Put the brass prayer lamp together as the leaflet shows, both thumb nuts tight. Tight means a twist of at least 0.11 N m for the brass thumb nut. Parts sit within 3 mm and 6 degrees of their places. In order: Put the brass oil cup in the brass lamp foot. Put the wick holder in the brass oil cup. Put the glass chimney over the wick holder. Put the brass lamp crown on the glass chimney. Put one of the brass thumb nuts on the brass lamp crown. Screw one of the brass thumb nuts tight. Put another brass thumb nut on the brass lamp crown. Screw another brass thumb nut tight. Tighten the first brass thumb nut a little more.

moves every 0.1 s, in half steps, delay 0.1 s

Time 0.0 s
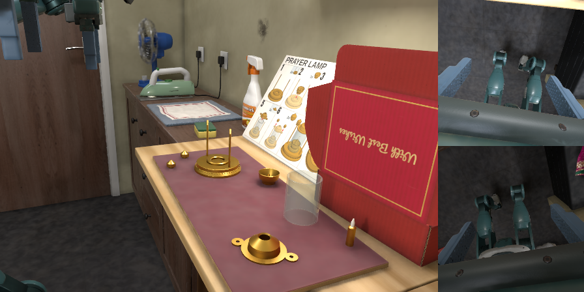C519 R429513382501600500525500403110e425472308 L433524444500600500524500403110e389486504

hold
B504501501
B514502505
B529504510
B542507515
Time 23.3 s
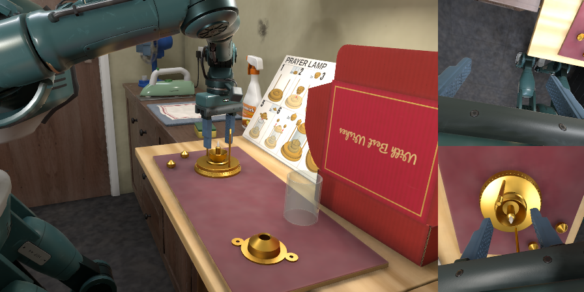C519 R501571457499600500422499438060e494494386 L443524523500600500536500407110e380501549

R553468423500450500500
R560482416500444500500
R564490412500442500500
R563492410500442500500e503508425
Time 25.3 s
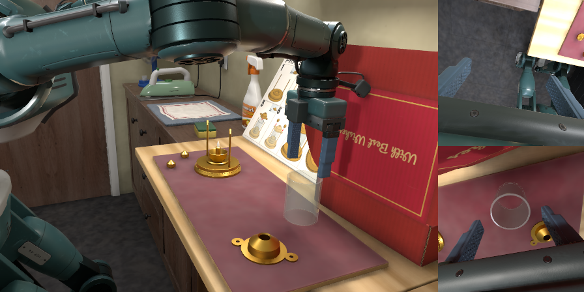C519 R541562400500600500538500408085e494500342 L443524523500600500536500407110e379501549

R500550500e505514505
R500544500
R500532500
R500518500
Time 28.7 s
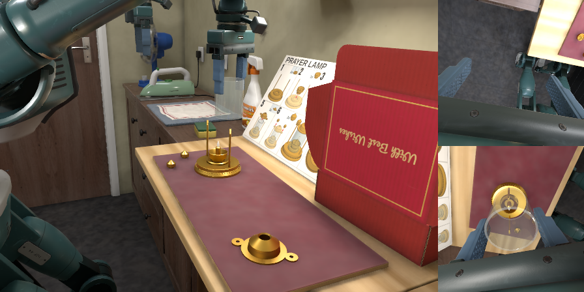C519 R505537449500600500433500426065e490479376 L443524523500600500536500407110e380501549

R480522531502522500500
R492522513502514500500
hold
hold
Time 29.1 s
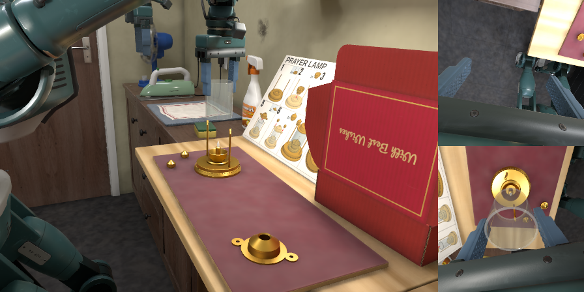C519 R500540457500600500421500439065e489479383 L443524523500600500536500407110e380501549

R500500500
hold
R500510500
R500528500
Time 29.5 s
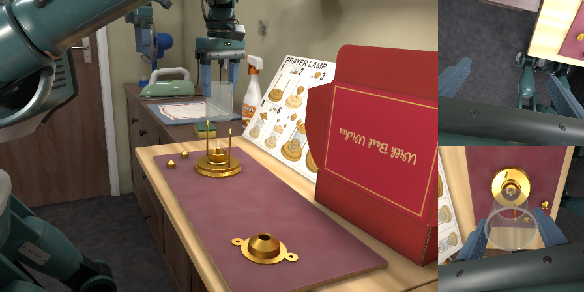C519 R500541457500600500421500439065e489479383 L443524523500600500536500407110e379501549

R500552500498502500500e505514505
R500570500
R498580500
R500580498
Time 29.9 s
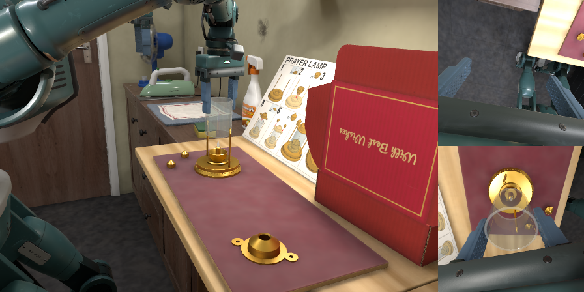C519 R500553457500600499420499439065e490483384 L443524523500600500536500407110e379501549

R500570498
R500550500
R500534500
R500526500
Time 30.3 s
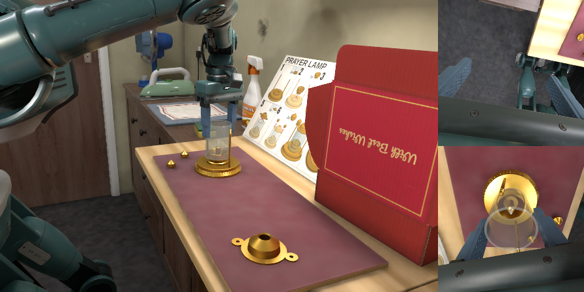C519 R500566457500600499420499440065e492489386 L443524523500600500536500407110e379501549

R500518500
hold
hold
R498502500500500500515
hold
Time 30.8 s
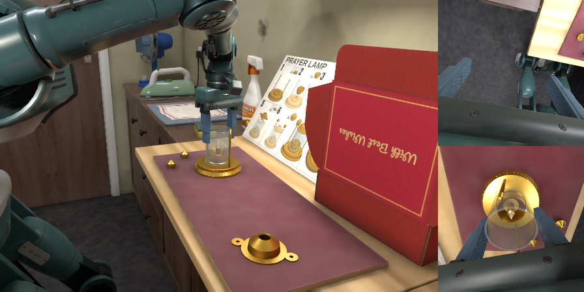C519 R501569457500600500420500440065e493491386 L443524523500600500536500407110e380501549

hold
hold
R502496500
R502476500
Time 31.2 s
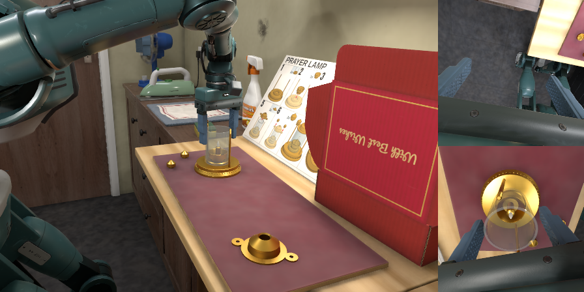C519 R500569457500600500420500440080e493491386 L443524523500600500536500407110e379501549

R502450498
R504426485500494500500e491458477
R507414467500488500500
R515434435500486500500
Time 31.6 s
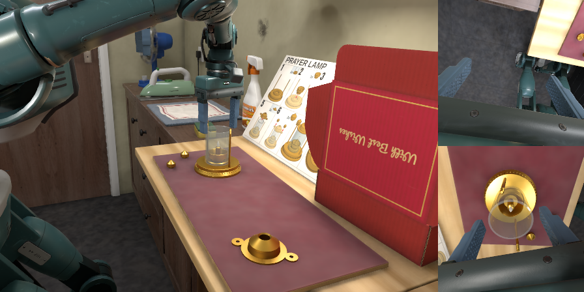C519 R501560456500600500421500438080e492487384 L443524523500600500536500407110e379501549

R521464408500484500500
R526492393500484500500
R526508391500484500500
R524520391498484500500e495512402
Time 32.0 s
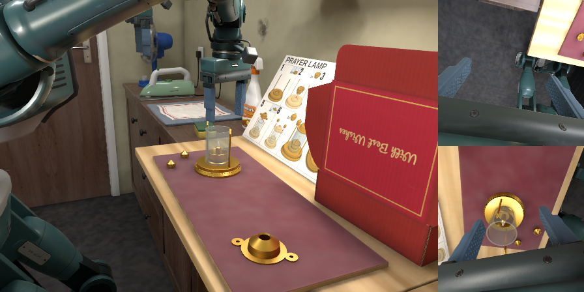C519 R505551439500600500429501430080e492482366 L443524523500600500536500407110e379501549

R524526393498484500500e490516406
R522532393498484502500e486522409
R523536395500484502500
R523538397500484500500
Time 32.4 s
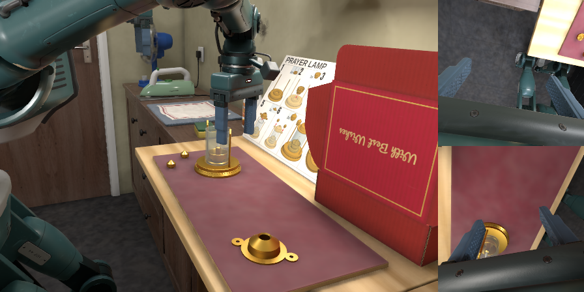C519 R510556416500600500438500422080e490486345 L443524523500600500536500407110e379501549

R523540397498484500500
R523544399498484500500
R523546399498484500500
R522546402500484500500
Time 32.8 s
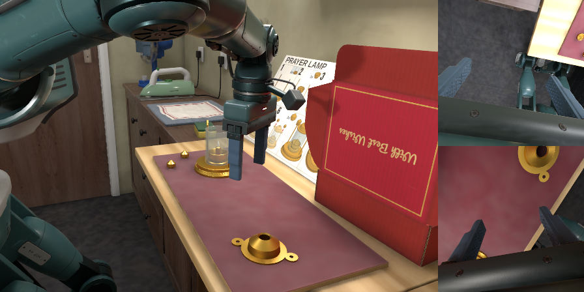C519 R515564395500600500447500415080e485494327 L443524523500600500536500407110e380501549

R521542408500486500500
R515534427498488500500
R511526450498492500500
R506512475
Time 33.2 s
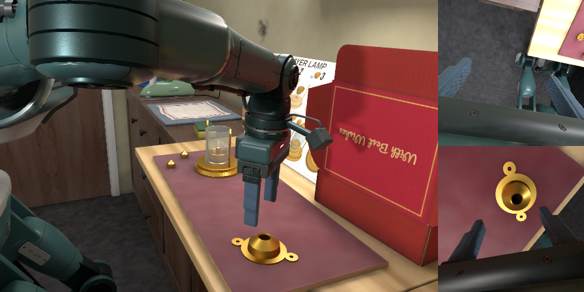C519 R519573376500600500457500410080e478502315 L443524523500600500536500407110e380501549

R502504490
hold
hold
R503514504500500500493
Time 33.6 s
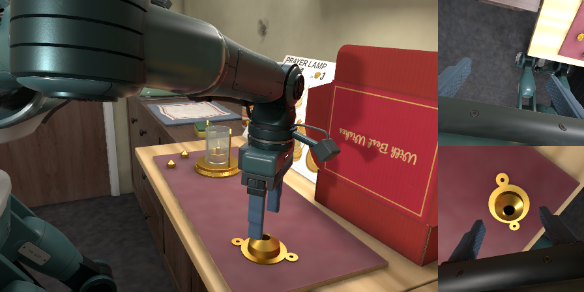C519 R520575372500600500458500409080e477503313 L443524523500600500536500407110e380501549

R505530503e507516503
R504542501e506524501
R502546502e507520503
R500540502
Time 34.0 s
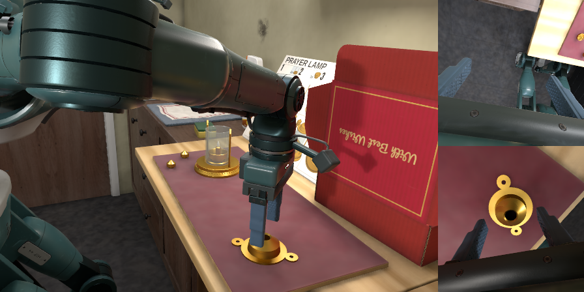C519 R520580373500600500458500409073e478506314 L443524523500600500536500407110e380501549

R500530500500498498500
R500516500
hold
hold
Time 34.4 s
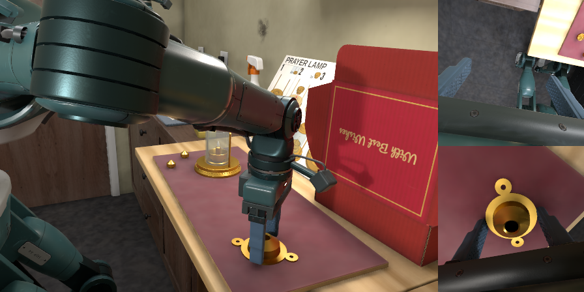C519 R521587373501600499459500409073e479508315 L443524523500600500536500407110e380501549

hold
R500500500500500500475
hold
hold
hold
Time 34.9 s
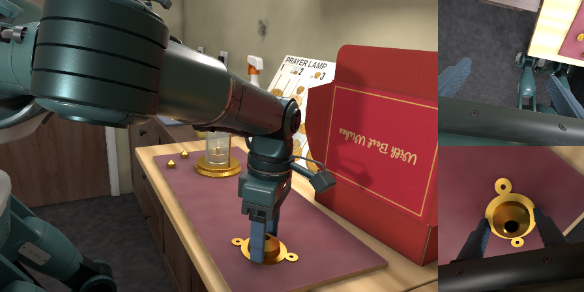C519 R521587373501600500459500409060e479508315 L443524523500600500536500407110e380501549

hold
hold
R499490504502502500500
R498472514502504502500
R493454533500508502500
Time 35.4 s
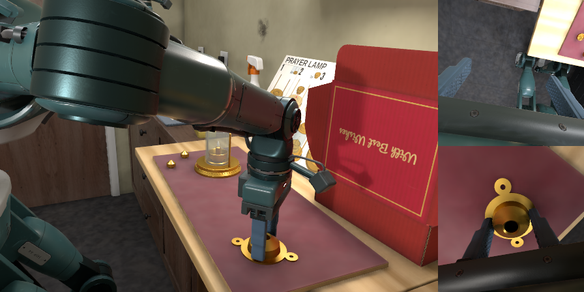C519 R520586373501600500458500409053e479508315 L443524523500600500536500407110e380501549

R487446561500510500500
R482446580500514500500
R479446588500516500500
R479448592500516500500
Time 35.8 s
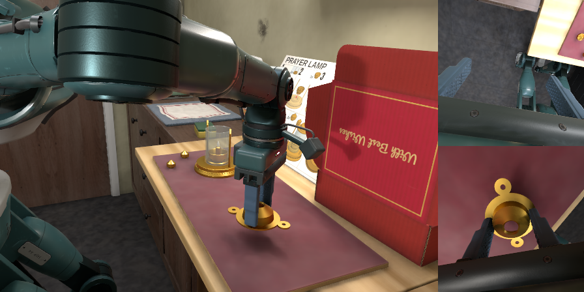C519 R518576384500600500452500412053e483504320 L443524523500600500536500407110e380501549

R478452594500514500500e532462566
R478454594500514500500
R480454594500516500500
R480456594500516500500
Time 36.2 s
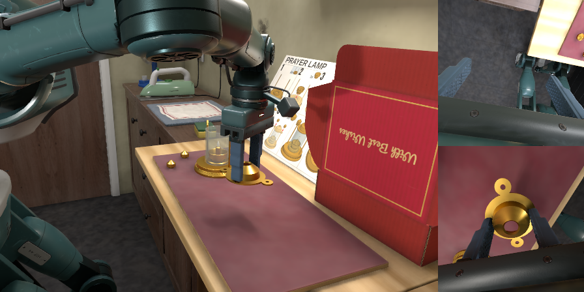C519 R513565404500600500442500418053e490497334 L443524523500600500536500407110e380501549

R478458596502514500500
R476462597502514500500e512470583
R476464599500516500500
R479466600500516500500
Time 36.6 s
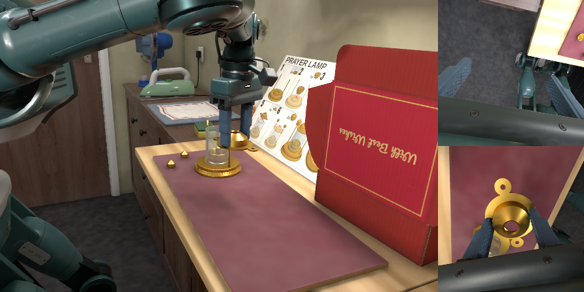C519 R508557424500600500433500425053e494491351 L443524523500600500536500407110e380501549

R477470601502514500500
R476478599502514500500
R478490594500514500500
R481506578500512500500
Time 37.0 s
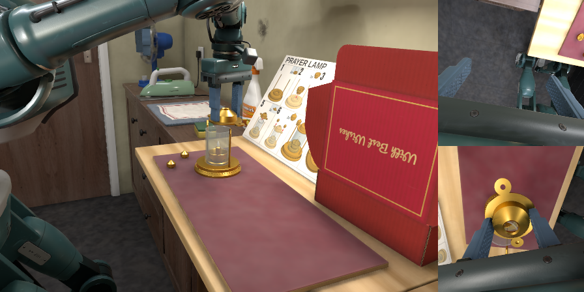C519 R503551445500600500426500433053e494488371 L443524523500600500536500407110e380501549

R488520552502510500500e493504550
R496522525502506500500
R499512508
hold
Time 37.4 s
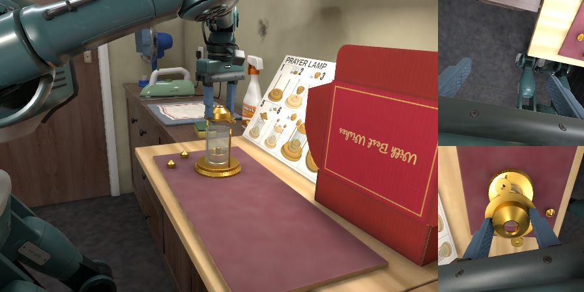C519 R501553457500600500421500439053e493489383 L443524523500600500536500407110e379501549

hold
R500506498500500498500
R498516498
R498522498
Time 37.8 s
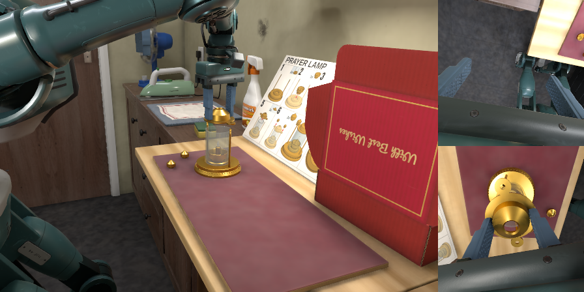C519 R500555457500600500421500439053e493489383 L443524523500600500536500407110e379501549

R500522500
R500522500
R500520500
R500512500
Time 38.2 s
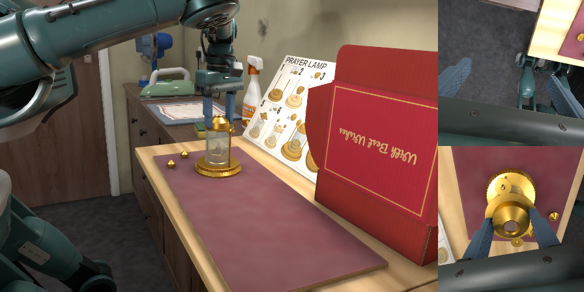C519 R500560457500600500421500439053e494491383 L443524523500600500536500407110e379501549

R500504500
hold
hold
R500502500500500500516
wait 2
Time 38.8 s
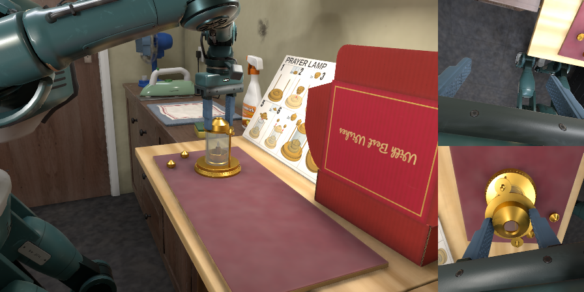C519 R500561457500600500421500439054e494492383 L443524523500600500536500407110e379501549

hold
R500500500
hold
R500488500
R500468500
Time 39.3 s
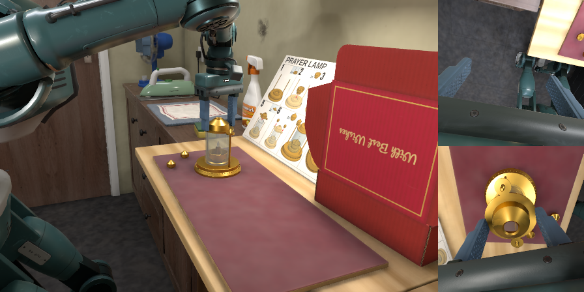C519 R500561457500600500421500439069e494492383 L443524523500600500536500407110e379501549

R496442501500494500500
R486422502500484500500
R462432502500474500500
R431466500500470500500
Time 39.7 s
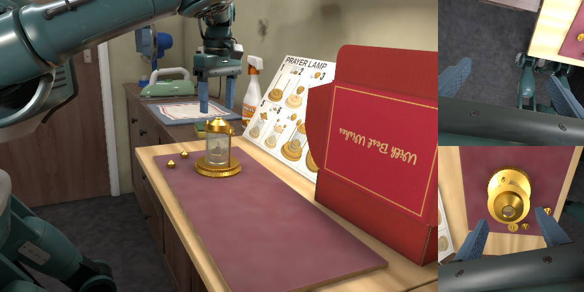C519 R498548457501600500426501433069e493487382 L443524523500600500536500407110e379501549

R413510501498468500500
R415544501500468500500e498502512
R425568501500468502500
R437584499500468502500
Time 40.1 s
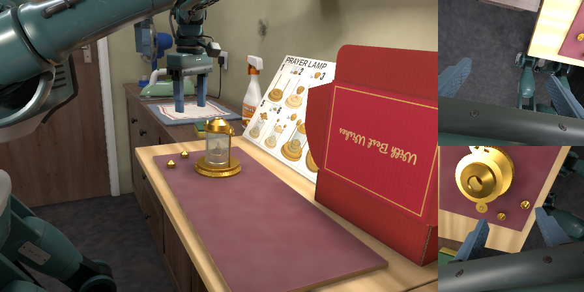C519 R481552457501600500443501418069e491485383 L443524523500600500536500407110e379501549

R449590500500468500500
R464590499500470500500
R476580500500474500500
R488562500500480500500
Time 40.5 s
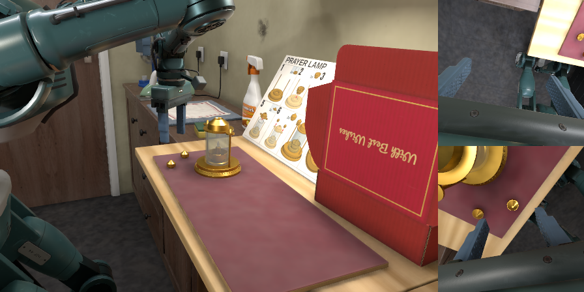C519 R472570457501600500463500407069e493493388 L443524523500600500536500407110e379501549

R496538501500488500500
hold
hold
hold
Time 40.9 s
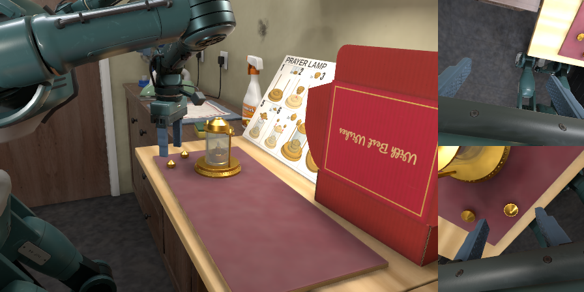C519 R471577458501600500470500405069e494498390 L443524523500600500536500407110e379501549

R500500500
R500504500500500500472
R500520500500500502500
R498536498e500514510
R498542500
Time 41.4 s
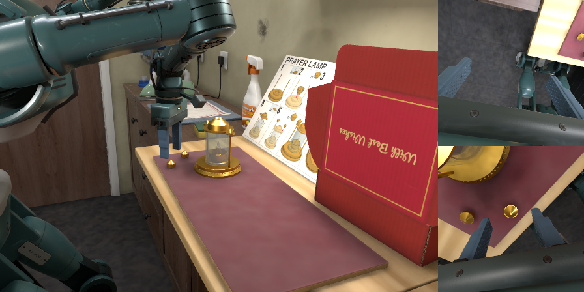C519 R471580457500600500470500405055e494499390 L443524523500600500536500407110e379501549

R500538500
R500526500
hold
hold
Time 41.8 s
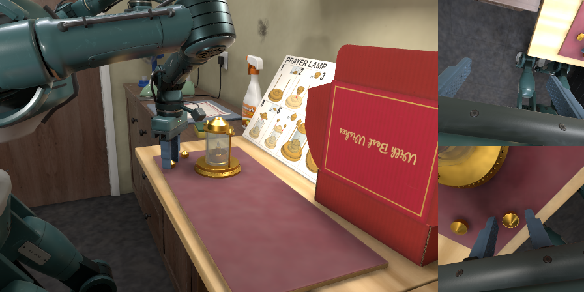C519 R471586457500600500470500405041e494502392 L443524523500600500536500407110e379501549

hold
R500500500500500500477
hold
hold
hold
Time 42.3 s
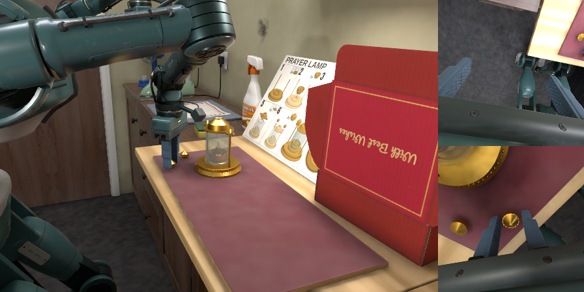C519 R471586457500600500470500405028e494502392 L443524523500600500536500407110e379501549

hold
hold
R500488500
R500466500
R504440499
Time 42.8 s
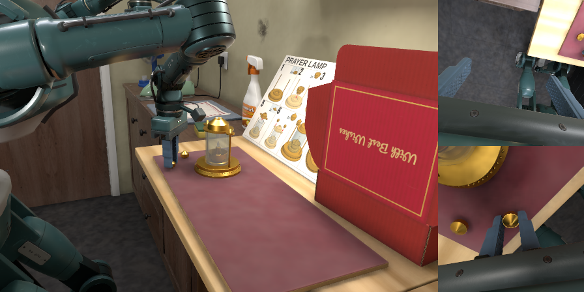C519 R471586457500600500470500405022e494502392 L443524523500600500536500407110e379501549

R508416499
R519404495
R535404493
R553414488
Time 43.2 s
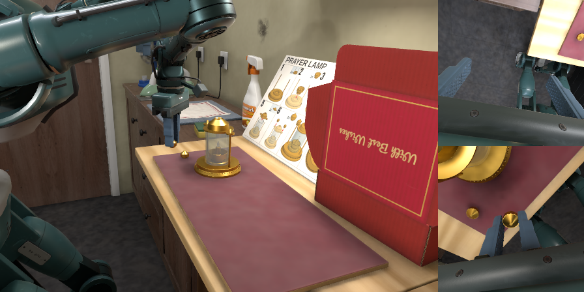C519 R472570457500600500470500405022e493494388 L443524523500600500536500407110e379501549

R568422484
R580432480
R588444477e501484465
R591460476e500488472
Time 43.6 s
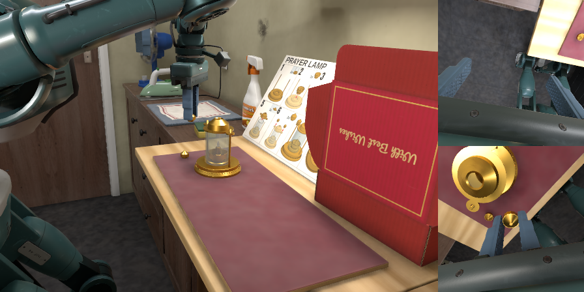C519 R486553454500600500470500405022e494489379 L443524523500600500536500407110e379501549

R591478476e503500477
R578498480e506512485
R553518486
R525524494
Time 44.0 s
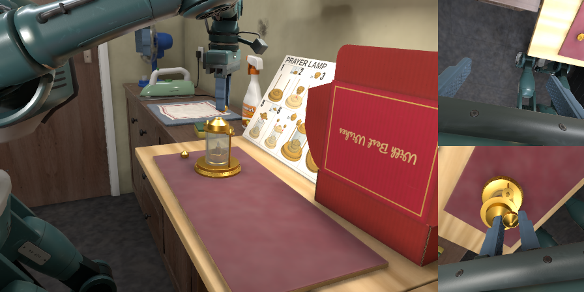C519 R504547449499600500470500405022e494488374 L443524523500600500536500407110e379501549

R510514499
hold
hold
R498514500
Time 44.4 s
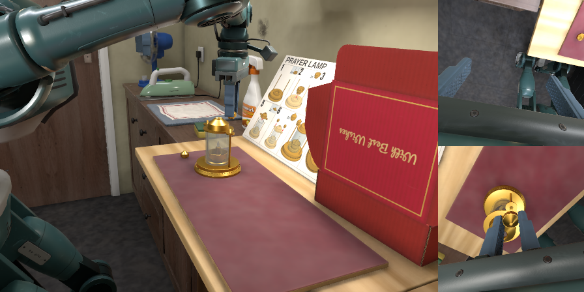C519 R507550448500600500470500405022e495490374 L443524523500600500536500407110e379501549

R498528498
R500534498
R500528500
R500524500
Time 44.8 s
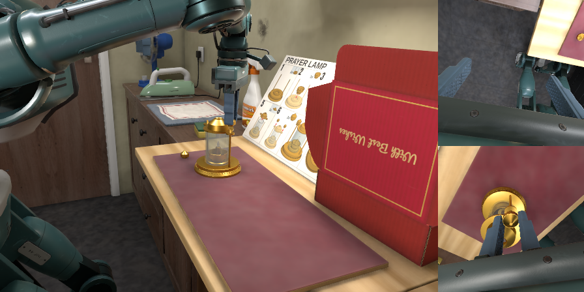C519 R507556448500600500470500405022e496492374 L443524523500600500536500407110e379501549

R500520500500508500500
R500512500500546500500
R500504500498586498500
R500504498498608500500
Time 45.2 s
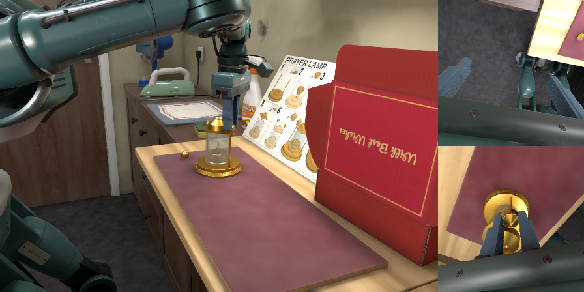C519 R507558448500600500450500413022e496494374 L443524523500600500536500407110e379501549

R500504498500612500500e493478507
R500504498500614500500
R500504498498606498500
R500504498498568500500
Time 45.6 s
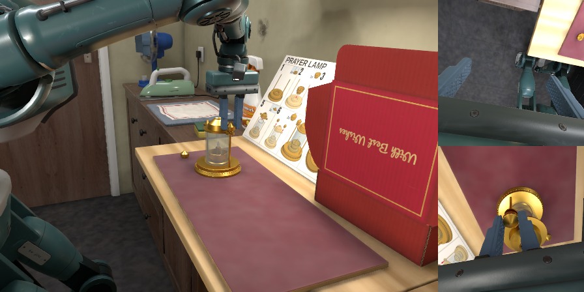C519 R507559448500600501403500475022e495490375 L443524523500600500536500407110e379501549

R500504500498528500500
hold
hold
R500504498500500500510
